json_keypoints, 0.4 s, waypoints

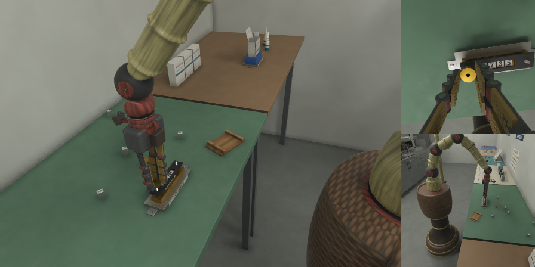R 527 287 85, -1 1 -100, 28 -96 -1, 25. Base. Camera 5 574 618, 62 -54 -57, -69 -72 -7
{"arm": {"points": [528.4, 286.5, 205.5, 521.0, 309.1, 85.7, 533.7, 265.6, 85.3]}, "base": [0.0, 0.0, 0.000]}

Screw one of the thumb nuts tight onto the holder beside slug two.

{"arm": {"points": [527.0, 286.5, 204.9, 520.8, 306.2, 85.1, 531.7, 268.6, 84.8]}, "base": [-0.1, -0.6, 0.000]}
